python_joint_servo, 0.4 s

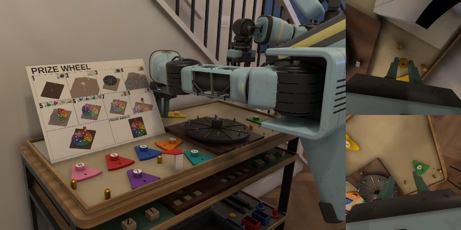R joints 137 31 -93 95 -75 95 -101, 519 -141 190, -1 0 -100, -26 -97 0, 50. L joints 116 10 -85 43 84 -91 136, 678 141 49, -1 0 -100, 97 24 -1, 25. Torso joints 366. Base. Camera -234 851 408, 73 -61 -30, -64 -77 2
right.servo_j([2.392, 0.549, -1.617, 1.652, -1.305, 1.663, -1.768])
right.gripper.move(0.050)
left.servo_j([2.027, 0.176, -1.475, 0.747, 1.467, -1.584, 2.379])
left.gripper.move(0.025)
torso.move(0.366)
base.move(0.000, 0.000, 0.000)

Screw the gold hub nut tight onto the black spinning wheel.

right.servo_j([2.391, 0.549, -1.618, 1.653, -1.306, 1.662, -1.767])
left.servo_j([2.060, 0.364, -1.451, 1.256, 1.514, -1.667, 2.554])
left.gripper.move(0.013)
